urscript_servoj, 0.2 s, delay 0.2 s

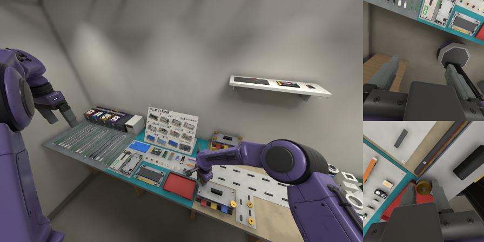R joints 110 -8 29 81 -30 -46 112, 501 -22 72, 0 0 -100, -73 -68 0, 34. L joints 154 6 -53 78 48 -98 -25, 416 569 468, 0 0 -100, 0 -100 0, 94. Torso joints 790. Base. Camera 135 19 766, 78 17 -60, 21 -98 0
servoj([1.9265, -0.1426, 0.5106, 1.4085, -0.5178, -0.7968, 1.9529]) # right
rq_move(163) # right
servoj([2.6794, 0.1095, -0.9327, 1.3579, 0.8292, -1.7068, -0.4278]) # left
rq_move(0) # left
set_torso([0.790])
set_base([0.000, 0.000, 0.0000])

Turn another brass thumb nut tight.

servoj([1.8177, 0.0219, 0.7086, 1.4135, -0.8155, -0.9471, 1.0164]) # right
servoj([2.6796, 0.1086, -0.9327, 1.3579, 0.8292, -1.7074, -0.4272]) # left
